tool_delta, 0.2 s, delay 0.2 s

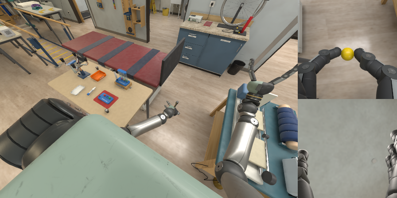R 582 282 409, 24 -77 59, -63 33 70, 126, tips 0 -75 145, 23 74 147, 0 74 147, -23 74 147. L 238 803 467, 42 73 54, 75 5 -66, 19, tips 0 20 145, 23 -99 133, 0 -17 146, -23 -94 137. Base. Head 32 53. Camera 1590, 0 80 59, 100 0 0

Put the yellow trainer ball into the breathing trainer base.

R501500500500500500500t500500500i500500500m500500500r500500500 L541468419509499491485t500499499i500500500m500502499r500496497 B500500500 E500500
